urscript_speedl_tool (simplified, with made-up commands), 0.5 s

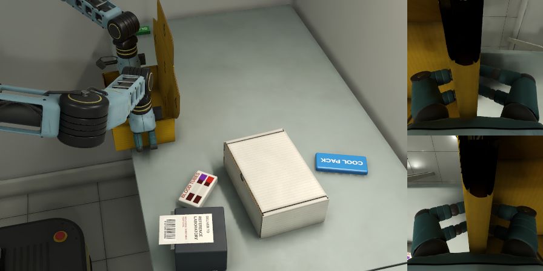R -169 1000 1043, 0 100 3, -23 -3 97, 3, tips 19 -10 107, 19 9 106, -19 9 106, -19 -10 107. L -224 1000 1276, 2 100 -4, -24 4 97, 5, tips 19 10 107, 19 -12 106, -19 -12 106, -19 9 106. Base. Camera 1003, -1 68 73, 100 1 0

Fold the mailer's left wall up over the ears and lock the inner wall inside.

right: speedl(in_tool([-0.002, 0.006, -0.021, -0.01, 0.02, -0.02]), a=5)
right: rq_move(255)
right: set_thumb([0.000, -0.006, 0.004])
right: set_index([0.000, 0.010, 0.008])
right: set_middle([0.000, 0.007, 0.008])
right: set_ring([0.000, -0.007, 0.009])
left: speedl(in_tool([0.001, 0.004, -0.031, 0.00, 0.00, 0.00]), a=5)
left: rq_move(255)
left: set_thumb([0.000, -0.005, -0.004])
left: set_index([0.000, 0.009, -0.006])
left: set_middle([0.000, 0.010, -0.007])
left: set_ring([0.000, -0.009, -0.008])
set_base([0.000, 0.000, 0.000])
